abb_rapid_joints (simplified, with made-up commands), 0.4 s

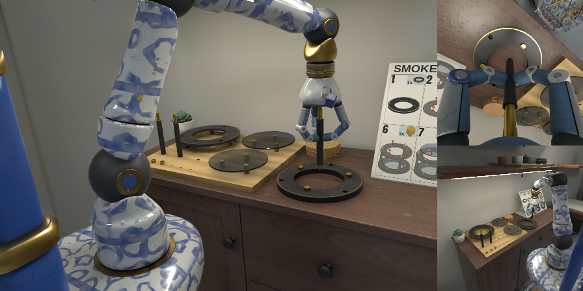R joints 25 18 -9 95 4 68 -129, 444 -235 131, 0 2 -100, -7 100 2, 11, tips 0 -13 131, 12 7 131, -11 7 130. Torso joints 406. Base. Camera -363 -544 431, 76 56 -33, 57 -82 -9
MoveAbsJ [24.6,18.4,-9.3,94.7,4.0,67.5,-128.7], v10, fine, tool0;
g_MoveTo 10.8;
Set_thumb [0.0,-13.5,130.6];
Set_index [11.6,7.0,130.6];
Set_middle [-11.3,6.8,130.4];
Set_torso [406.4];
Set_base [0.0,0.0,0.0];

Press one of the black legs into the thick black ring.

MoveAbsJ [29.5,24.3,-11.5,90.0,5.7,66.4,-136.0], v200, fine, tool0;
g_MoveTo 16.7;
Set_thumb [0.0,9.7,109.9];
Set_index [-17.3,-9.9,94.4];
Set_middle [17.5,-9.6,95.5];
Set_base [0.0,0.1,0.0];
